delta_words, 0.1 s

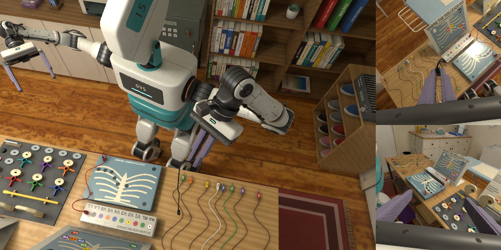R -630 793 711, 50 44 -75, -83 0 -56, 128. L 33 636 285, -35 87 -35, -71 0 70, 11. Base. Camera 1145, 2 84 53, 100 -2 0

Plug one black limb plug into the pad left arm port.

R right 0 L right 0 close 11 B500500500
